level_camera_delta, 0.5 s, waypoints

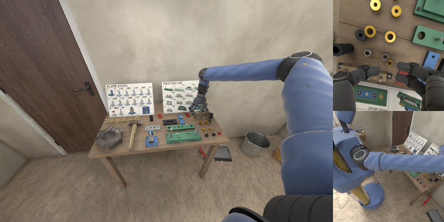R 273 639 778, -3 100 -1, -95 -3 -30, 35, tips 0 -30 159, 15 28 160, -15 28 160. Base. Head -14 38. Camera 1501, 0 62 78, 100 0 0

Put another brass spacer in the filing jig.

R500540500501501499499t500500500i500500500m500501500 B500500500
